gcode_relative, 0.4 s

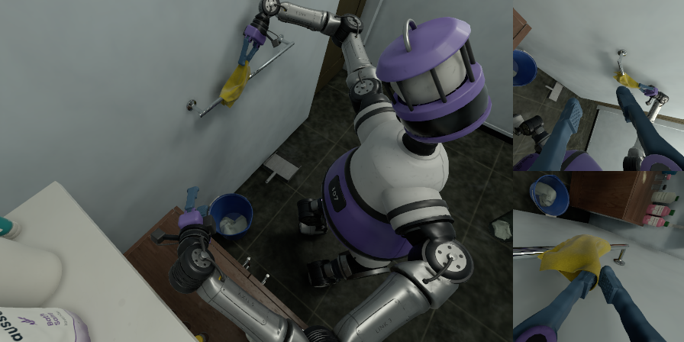R 446 -517 1115, 51 51 -70, 49 49 72, 1. L 601 56 1119, 8 -88 -47, 22 -44 87, 51. Camera 468 325 1722, -5 -50 -86, -100 8 0

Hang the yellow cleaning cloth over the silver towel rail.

T1 G91 G1 X-8.0 Y-9.9 Z-40.3 A-4.2 B4.1 C-0.1 S0.0
